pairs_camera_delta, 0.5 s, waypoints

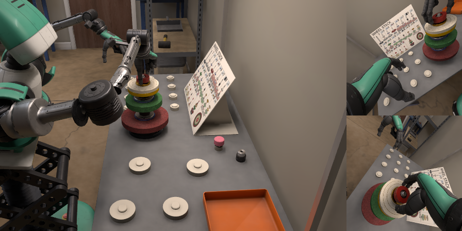R -119 -151 1263, 0 85 52, 12 -52 85, 61, tips 15 9 125, 24 84 125, 6 85 126, -10 41 62, -22 40 57. L -269 -256 1486, -1 92 38, -100 -3 4, 80, tips 15 1 124, 24 -94 125, 6 -95 125, -10 -40 66, -22 -39 59. Base. Camera 1574, 0 -85 -53

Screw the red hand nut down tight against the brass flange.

R: position x=+0 y=+0 z=+1 rotation rx=+0.7 ry=-54.3 rz=-33.0 grip=-12 thumb thumb_x=+0 thumb_y=+8 thumb_z=+0 index index_x=+0 index_y=-8 index_z=+0 middle middle_x=+0 middle_y=-8 middle_z=+0 ring ring_x=+0 ring_y=-1 ring_z=+4 little little_x=+1 little_y=+0 little_z=+2 | L: position x=+0 y=+0 z=+1 grip=-1 thumb thumb_x=+0 thumb_y=+0 thumb_z=+0 index index_x=+0 index_y=+0 index_z=+0 middle middle_x=+0 middle_y=+0 middle_z=+0 ring ring_x=+0 ring_y=+0 ring_z=+0 little little_x=+0 little_y=+0 little_z=+0 | base forward=+0 left=+0 turn_left=+0.0
